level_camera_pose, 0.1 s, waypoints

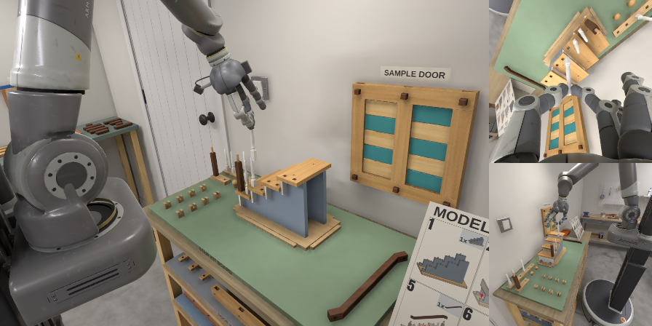R -15 268 904, 33 94 4, 13 -9 99, 2, tips 0 -15 175, 30 99 175, 0 10 177, -30 95 176. Base. Camera 647, -4 41 91, 99 11 0
R496567476533594504513491599002t500500500i500500500m500500500r500500500 B500500500

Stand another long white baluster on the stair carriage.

R499585478533594505510491599000t500510496m500483492 B501500500
